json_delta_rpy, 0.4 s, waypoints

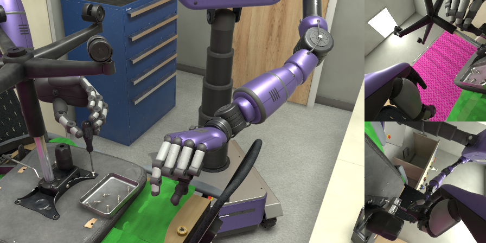R 532 -664 917, 95 19 -27, -18 98 5, 26, tips 26 55 218, 37 107 219, 7 108 219, -21 102 213, -48 106 191. L 811 -475 846, 55 -51 -66, -27 64 -72, 45, tips 27 -33 218, 27 -131 220, 11 -76 130, -17 -70 116, -37 -68 104. Camera 1647 -705 1605, -81 26 -52, 29 96 2

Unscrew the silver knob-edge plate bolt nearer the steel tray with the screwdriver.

{"right": {"position": {"x": 1.3, "y": 1.7, "z": 9.0}, "rotation": {"roll": 0.0, "pitch": 0.0, "yaw": -9.3}, "grip": 0.06, "thumb": {"thumb_x": 4.9, "thumb_y": 27.1, "thumb_z": -8.1}, "index": {"index_x": -1.1, "index_y": -19.8, "index_z": -6.8}, "middle": {"middle_x": 0.1, "middle_y": -8.6, "middle_z": -3.3}, "ring": {"ring_x": 0.0, "ring_y": 0.1, "ring_z": 0.0}}, "left": {"position": {"x": 0.2, "y": 0.3, "z": 0.0}, "thumb": {"thumb_x": 0.0, "thumb_y": 0.1, "thumb_z": 0.0}, "index": {"index_x": -0.2, "index_y": 0.4, "index_z": 0.0}, "middle": {"middle_x": 0.0, "middle_y": -0.1, "middle_z": -0.4}, "ring": {"ring_x": -0.2, "ring_y": -0.8, "ring_z": -0.4}, "little": {"little_x": 0.3, "little_y": -0.5, "little_z": -0.4}}}
